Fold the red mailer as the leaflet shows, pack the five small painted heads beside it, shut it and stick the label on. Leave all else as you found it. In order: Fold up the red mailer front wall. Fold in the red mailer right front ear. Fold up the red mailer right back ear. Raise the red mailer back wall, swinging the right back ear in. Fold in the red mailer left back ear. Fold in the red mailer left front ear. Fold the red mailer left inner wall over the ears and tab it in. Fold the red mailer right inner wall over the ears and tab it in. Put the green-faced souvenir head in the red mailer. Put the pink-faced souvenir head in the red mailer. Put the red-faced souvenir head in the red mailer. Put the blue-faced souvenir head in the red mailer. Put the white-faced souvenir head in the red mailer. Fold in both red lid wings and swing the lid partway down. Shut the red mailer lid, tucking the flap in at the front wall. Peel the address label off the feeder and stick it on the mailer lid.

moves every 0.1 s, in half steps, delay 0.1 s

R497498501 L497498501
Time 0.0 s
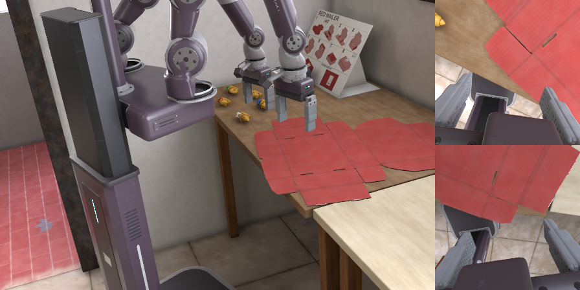C526 R539637566500600500561500420094e510516565 L518654647499600500561500421094e479539645

B501500496
B504500486
B507500473
B511501460
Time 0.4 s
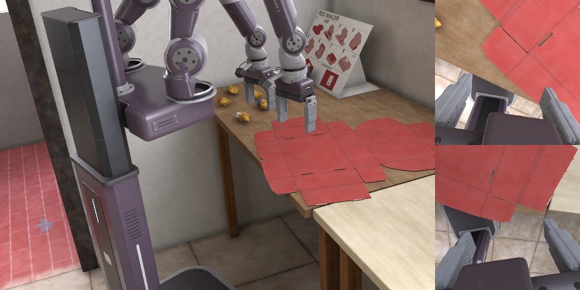C526 R539637563500600500558500419094e511516564 L520654646499600500559500419094e481539644

B514501449
B516500440
B518500433
B520500429
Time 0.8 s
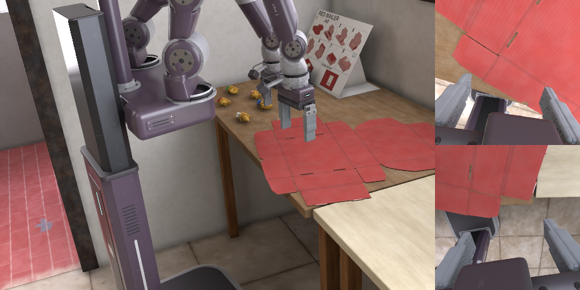C526 R538637550500600500544500410094e510516556 L533654634499600500544500410094e493539640

B520500427
B519500428
B518500433
B516500441
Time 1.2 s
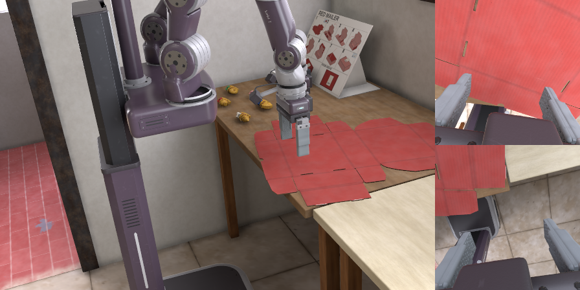C526 R533638532500600500523500403094e507516544 L547654615499600500524501403094e509539630

B514500448
B511500460
B508500472
B504500486
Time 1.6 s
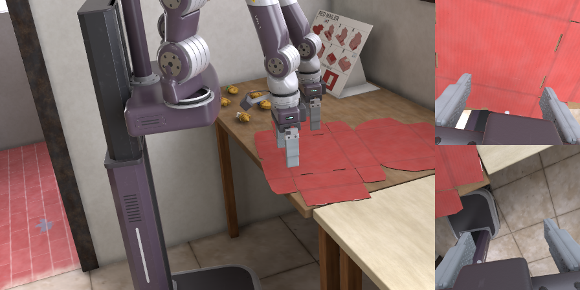C526 R527638521500600500509500400094e503516536 L553654602499600500509501400094e518539621

hold
hold
hold
hold
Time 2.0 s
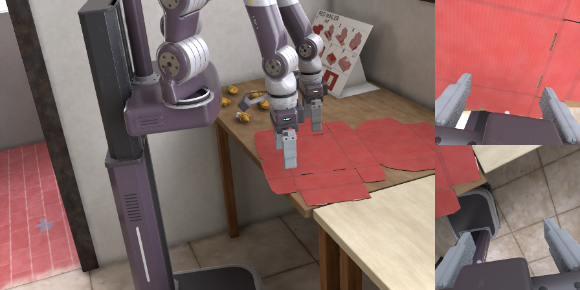C526 R526637520500600500507500400094e502516535 L554654600499600500508500400094e520539619

R499502508500498500500 L502504505
R492518538500488500500 L519528523
R483536571500476500460 L535554542
R483544586500472500460 L543568554499502497500
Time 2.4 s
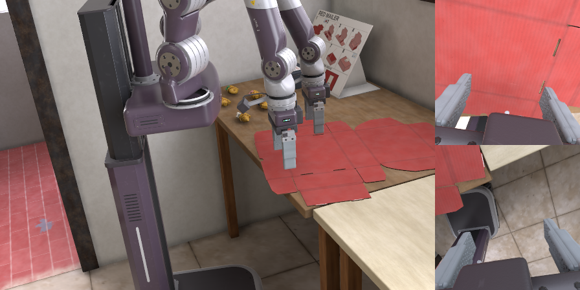C526 R526641525500600500514500401094e504517536 L557659603499600500508500400094e522541620

R487546587500470500460 L543570554
R498546581501470498460 L536568544501502498500
R511544575501470498460 L526566532
R514544579500470500484 L514558519
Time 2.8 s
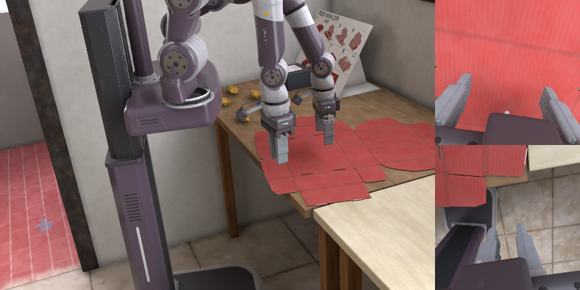C526 R525651544500600500536500407014e513524544 L566674613499600500506500400094e531555625

R511544582500472500500 L503546508
R504536572500478500500 L499528502
R498524559501482498500 L497512501
R495520552501484498500 L497506501
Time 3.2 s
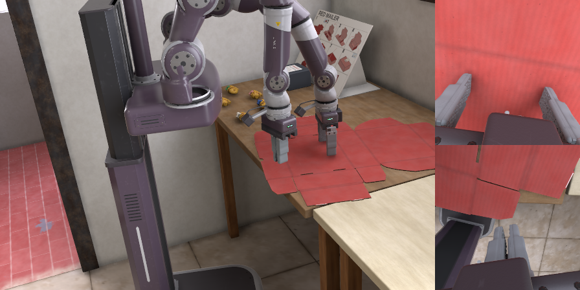C526 R527661560499600499552500415007e523533559 L567683615500600500506500400094e534565626

R493522549503486499500 L497506501
R487522549503486499500 L498506499
R477522547503484499500 L498506499
R473522545503484499500 L497510501
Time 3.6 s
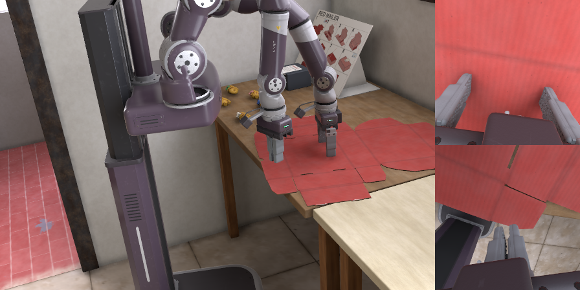C526 R524666571500600499562499421007e524538570 L567684615500600500506500400094e534566626

R473524547500484500500 L497512501
R468536554500482500500
R462548554502480501500
R470556538502486501500
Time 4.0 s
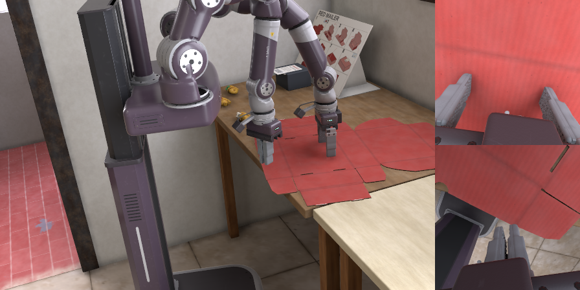C526 R517673583500600499572499430007e522545584 L567684615500600500506500400094e535566626

R484558519
R495544507503498499500
R499528502
R500500500500500500500 L500500500
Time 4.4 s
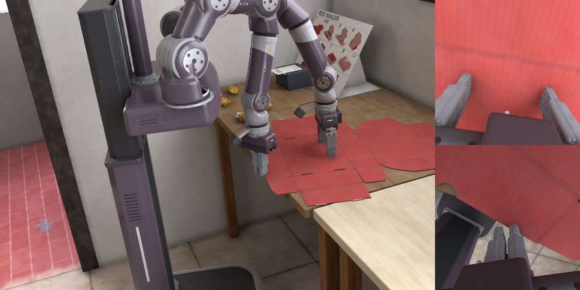C526 R513683586500600499575499434007e522557592 L567684615500600500506500400094e534566626

hold
hold
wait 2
R500498500 L498498499
R500488500 L498488499
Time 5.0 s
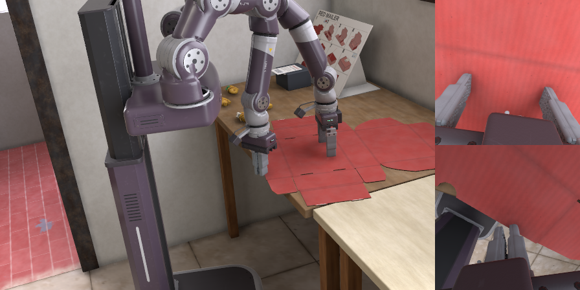C526 R514683586500600499575499434007e522557592 L567684615500600500506500400094e534566626

R498478499 L498478499
R496484500 L497482501
L497492501
hold
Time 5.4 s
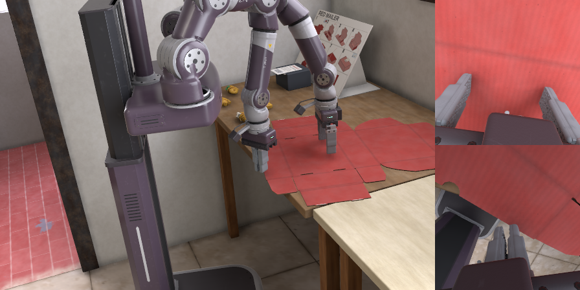C526 R514680586500600499575499434007e521554592 L567681615500600500506500400094e534563626

hold
B499500500
R498498499 B492500500
B482499500
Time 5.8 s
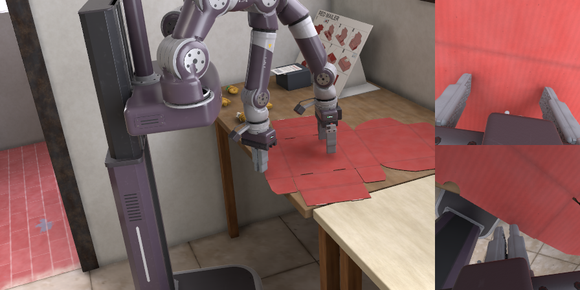C526 R514681586500600499575499434007e521554592 L567681615500600500506500400094e534563626

B478499500
B484500500
hold
hold
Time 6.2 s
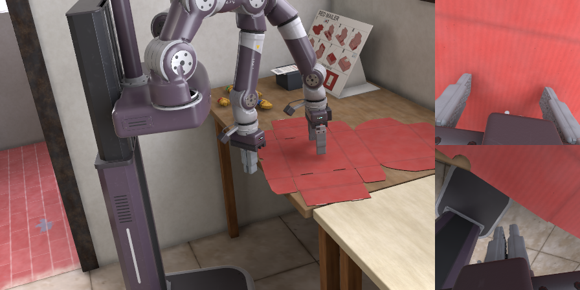C526 R506680585500600499575499434007e513554591 L559681614500600500506500400094e526563625

hold
hold
hold
hold
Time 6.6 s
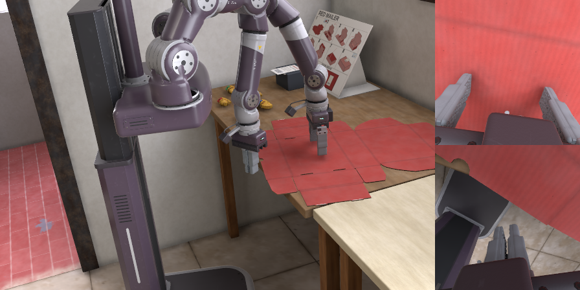C526 R507681586500600499575500434007e513554591 L560682614499600500506500400094e526563626

hold
hold
hold
L500500500
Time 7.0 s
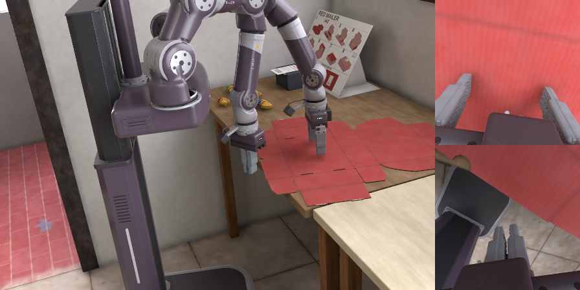C526 R506680586500600499575499434007e513554591 L559681614500600500506500400094e526563626

R498506499 L503506503
R501512498 L507512505500498500500
R504514500502498501500 L506514502
R504516500 L502512501
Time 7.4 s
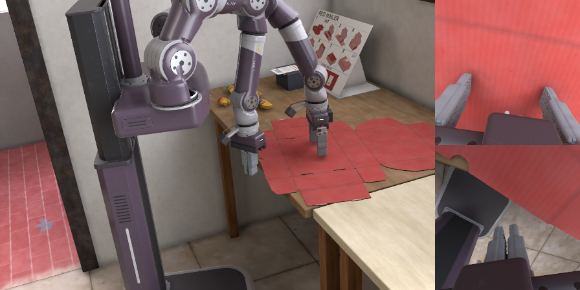C526 R506682585500600499575499434007e514556591 L560683615500600500507500400094e527565626

R503516499
R503514499
R503506499
R500500500501498498500
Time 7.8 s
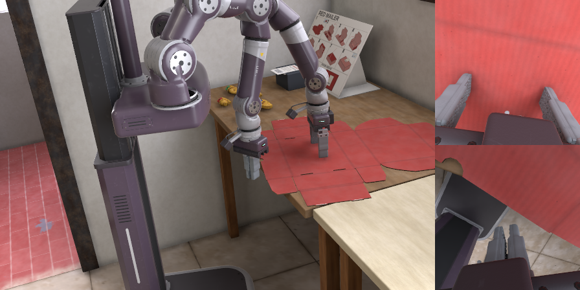C526 R507686585500600500575500434007e516559591 L561684615500600500507500400094e527566626

hold
hold
R500500500
hold
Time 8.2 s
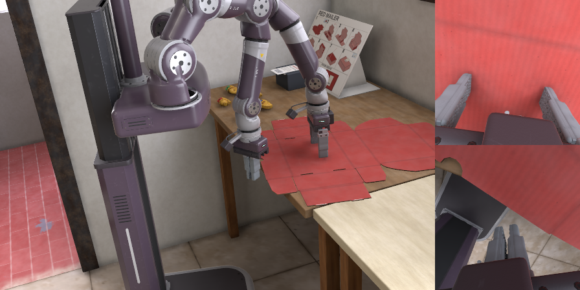C526 R507686585500600500576500435007e516560590 L561684615499600500507500400094e527566626

R504498501 L497506501
R514498501 L497508501
R519500501 L497510501
R513500501
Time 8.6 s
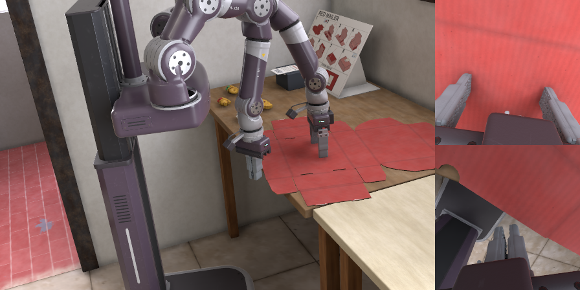C526 R510686585500600500576500435007e516559590 L561684615500600500507500400094e527567626

R506500500
R504500501
R504498501
hold
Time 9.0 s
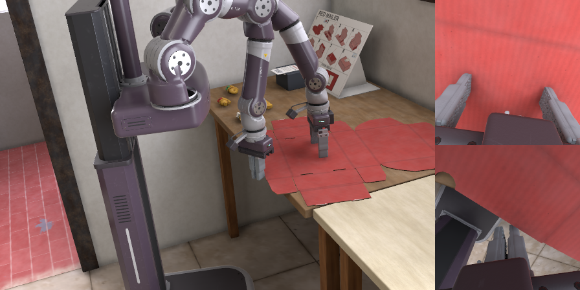C526 R511686586500600500576500435007e517560589 L561684615499600500507500400094e527567626

hold
R502496501
R504494501
R504492501
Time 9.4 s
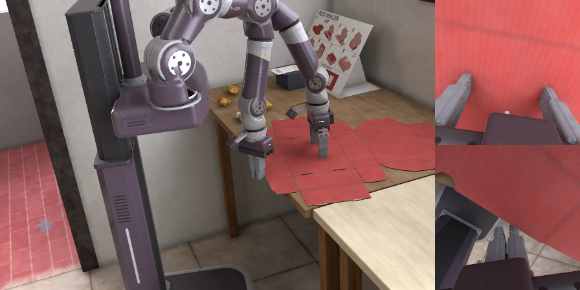C526 R511686586500600500576500435007e517559589 L561684615500600500507500400094e527567626

R506488502
R508480501
R510474502
R512470503
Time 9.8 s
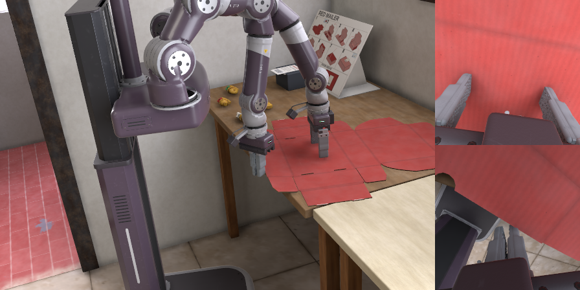C526 R512683585500600500576500435007e517557588 L561684615500600500507500400094e527567626

R516468502
R521468502501494496500
R525468503503486493500
R529470503504478489500 L493510502500500500500
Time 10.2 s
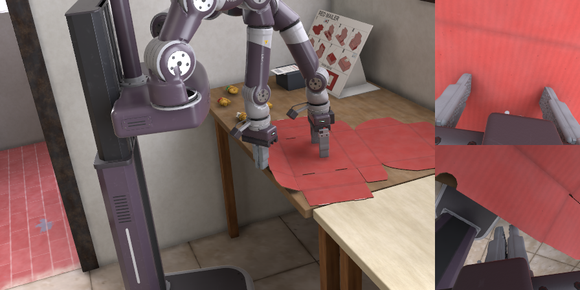C526 R515676585500600500578500437007e516550586 L561684615500600500507500400094e527567626

R535474503506474485500
R538478502504474484500
R542480502501474486500
R549482500498472493500
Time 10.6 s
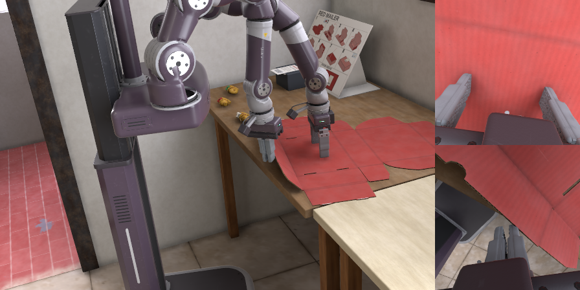C526 R521671585509600504588494453006e515545582 L561684615501600500508500400094e527567626

R556486499497468501500
R557494497495466507500
R555502496492466510500
R553508497494468510500
